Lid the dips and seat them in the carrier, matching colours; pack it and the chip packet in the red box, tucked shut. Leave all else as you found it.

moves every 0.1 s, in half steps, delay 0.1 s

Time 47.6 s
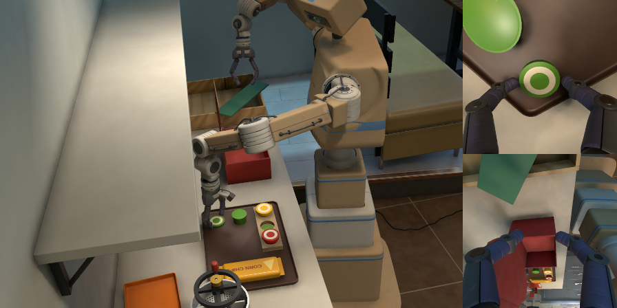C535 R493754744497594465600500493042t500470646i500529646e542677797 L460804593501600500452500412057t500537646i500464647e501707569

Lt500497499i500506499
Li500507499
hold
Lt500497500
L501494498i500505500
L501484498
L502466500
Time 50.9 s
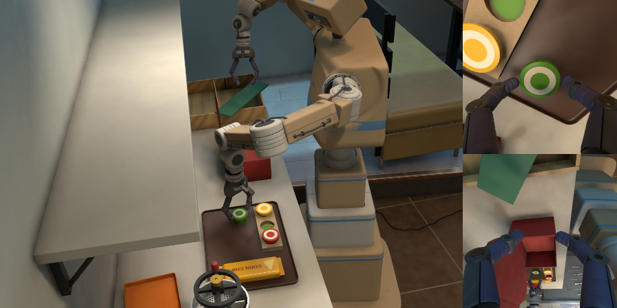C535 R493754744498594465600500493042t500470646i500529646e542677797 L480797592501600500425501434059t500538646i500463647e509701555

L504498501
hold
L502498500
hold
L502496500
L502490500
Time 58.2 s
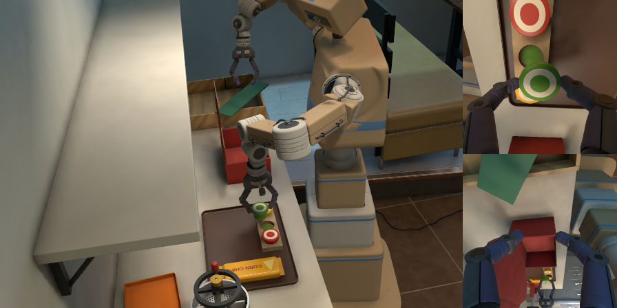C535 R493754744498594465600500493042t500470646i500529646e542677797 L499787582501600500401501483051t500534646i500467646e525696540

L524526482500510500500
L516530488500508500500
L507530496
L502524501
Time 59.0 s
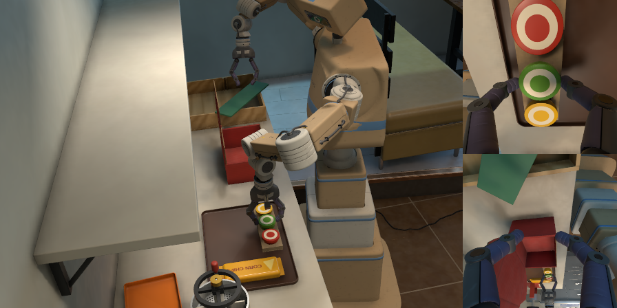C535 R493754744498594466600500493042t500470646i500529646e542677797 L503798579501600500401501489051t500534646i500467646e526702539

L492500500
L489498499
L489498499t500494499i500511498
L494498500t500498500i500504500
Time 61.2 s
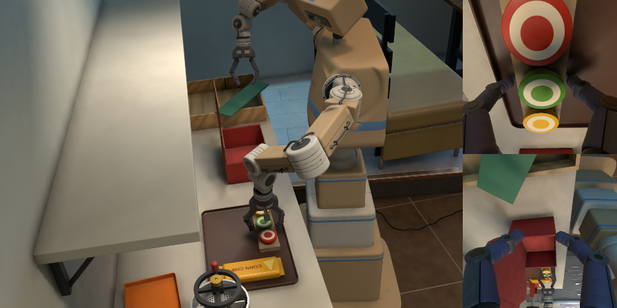C535 R493754744498594466600500493042t500470646i500529646e542677797 L501803579499599514401501488067t500542646i500459647e533705535

Lt500495500i500505500
Lt500499500i500501500
L502498501t500496500i500506500
Lt500493499i500511498
L502496500t500491499i500513498
L502486500t500491499
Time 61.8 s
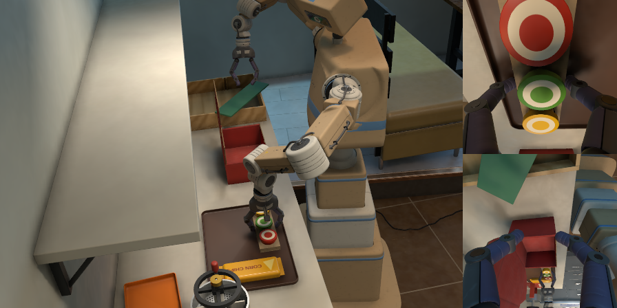C535 R493754744498594466600500493042t500470646i500529646e542677797 L501803579499599514401501488061t500540646i500462646e533705535

L502470501t500489499i500514498
L500446508
L500426518e497466505
L494426551
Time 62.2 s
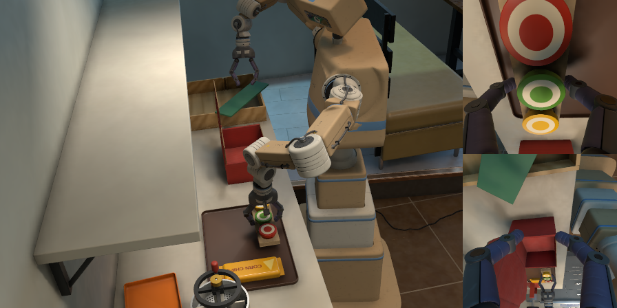C535 R493754744498594466600500493042t500470646i500529646e542677797 L501793580498599514401500487061t500539646i500462646e534701534

L489432587
L486436611500502498500
L485440621
L484450628e415456596
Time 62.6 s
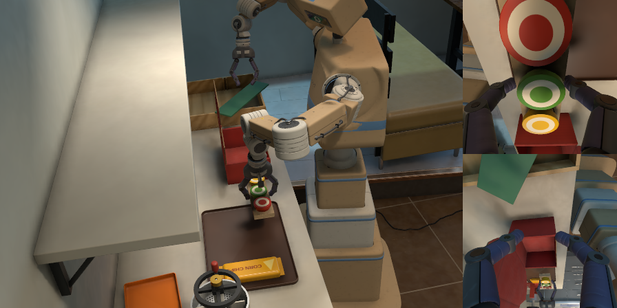C535 R492754744498594466600500493042t500470646i500529646e542677797 L497779602499599513401500488061t500539646i500462647e518692547

L486462625e425464603
L484474628e433474612
L485486631e441484620
L485492631
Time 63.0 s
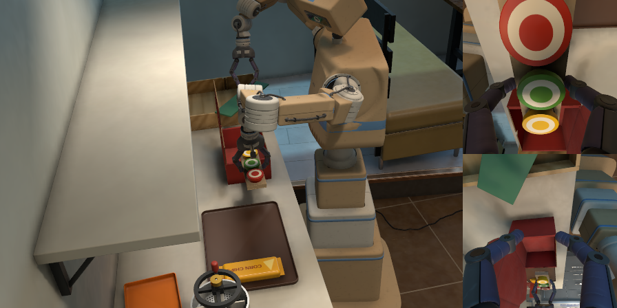C535 R493754744497594466600500493042t500470646i500529646e542677797 L493774630499599513401501488061t500539646i500462647e503686572

L486496633
L486498633
L483496632
L485496621
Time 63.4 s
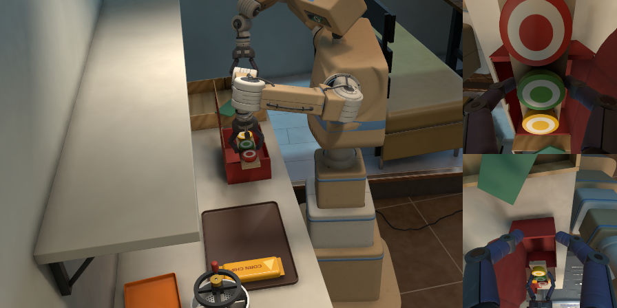C535 R493754745497594466600500493042t500470646i500529646e542677797 L490774660500599513401501488060t500539646i500462647e497687600

L487498604
L491496570
L494496541
L496496516
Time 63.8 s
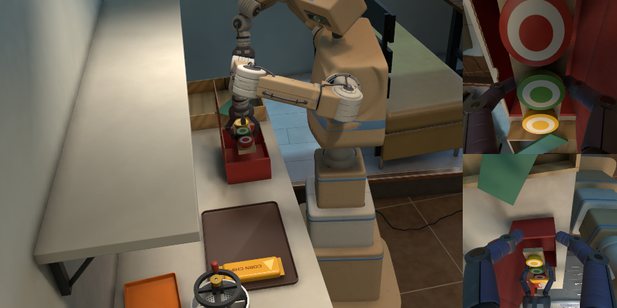C535 R493754745497594465600500493042t500470646i500529646e542677797 L487774677500599513401501488060t500539646i500462647e499688617

hold
hold
L501496498
L501498498
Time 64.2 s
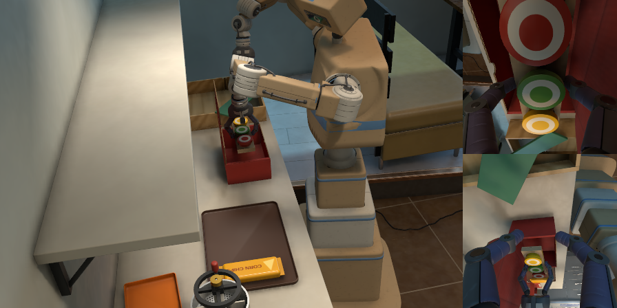C535 R493754745498594465600500493042t500470646i500529646e542677797 L487774678499599514401501488060t500539646i500462647e499688618

L503508497500502502500
L505522497
L503540497e498522507
L503552497
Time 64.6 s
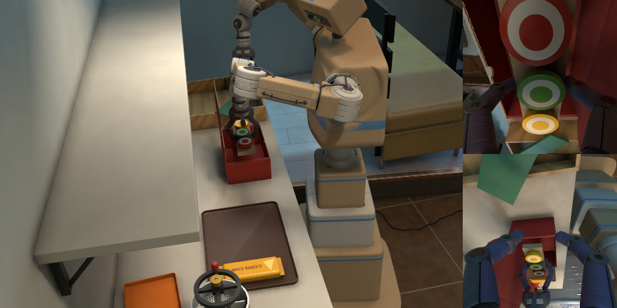C535 R493754745497594465600500493042t500470646i500529646e542677797 L487780678499599514401500489060t500539646i500462647e499691618

L501558498
L501560498
L501558498
L503556497
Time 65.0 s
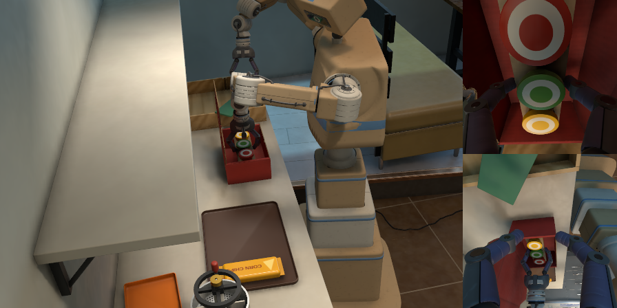C535 R493754745497594465600500493042t500470646i500529646e542677797 L487794678499599514401500489061t500539646i500462647e498700620

L503546495
L501532498
L501522498
L503514497t500493499i500511499
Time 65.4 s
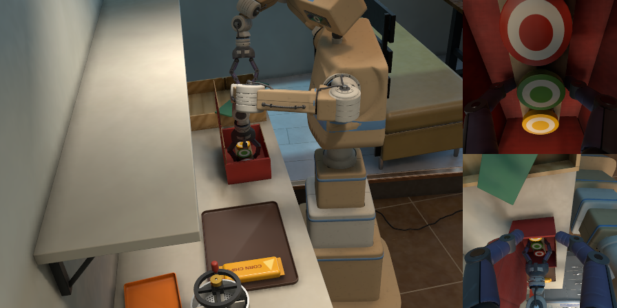C535 R493754745497594465600500493042t500470646i500529646e542677797 L487802678499599514401500489061t500539646i500462647e499706621

L503506497t500498500i500504500
Lt500501500i500499500
Lt500503500i500497500
Lt500504500i500496500
Lt500503500
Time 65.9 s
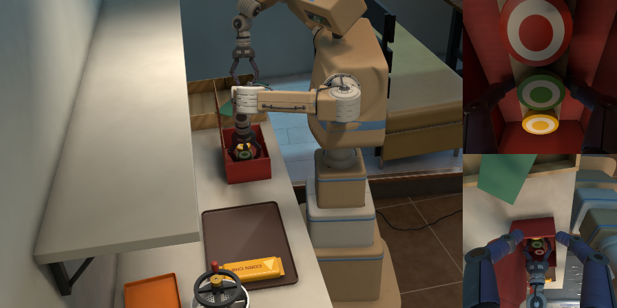C535 R493754745497594465600500493042t500470646i500529646e542677797 L487803678499599514401500489066t500541646i500459647e499707621

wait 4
L501498498
L501496498
L501482498
L501464498
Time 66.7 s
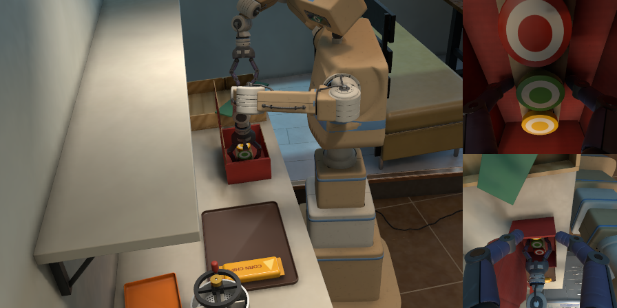C535 R493754745498594465600500493042t500470646i500529646e542677797 L487803678499599514401500489070t500544646i500457647e499706621

L504436499
L503410497
L504396493e502428485
L505394480500500498500
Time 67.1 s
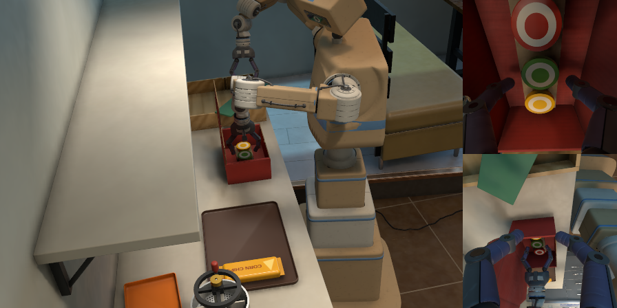C535 R493754745498594465600500493042t500470646i500529646e542677797 L487788678498599514401500489070t500544646i500457647e498694618

L509424438
L515458395
L517484370
L518496364
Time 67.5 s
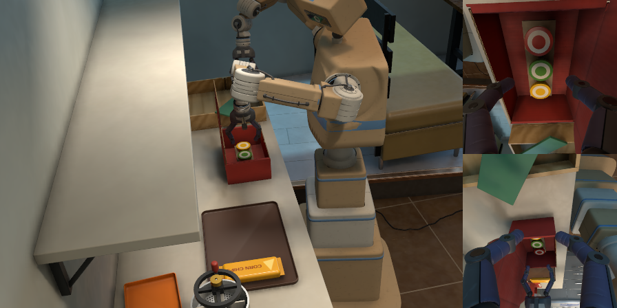C535 R493754745498594465600500493042t500470646i500529646e542677797 L489774662498599514401500489070t500544646i500457647e497687597

L518502364e517496376
L518504364
L517504362500496498500
L516504364500488498500t500506500i500494500
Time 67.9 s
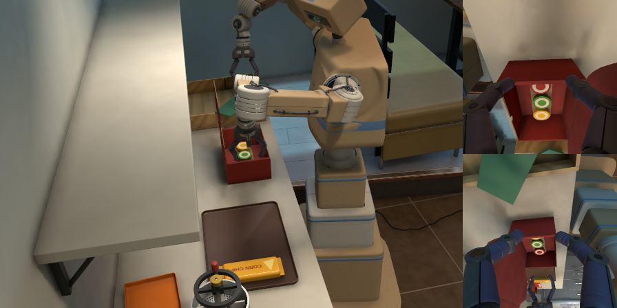C535 R493754745498594465600500493042t500470646i500529646e542677797 L492774633498599514401500489070t500544646i500457647e504687569

L511508361500476498500t500508500i500492500
L504514361498464499500e574518393
L500518366498450499500
L496520369498436500500
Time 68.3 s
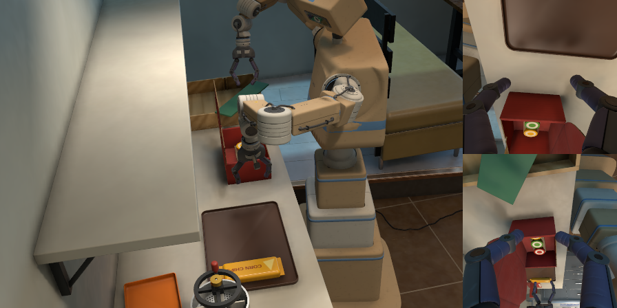C535 R493754744498594465600500493042t500470646i500529646e542677797 L494777603496599514406501467084t500551646i500450647e521691545

L494522370498430500500
L494522368498428500500
L493522366498426500500
L491522366498426500500
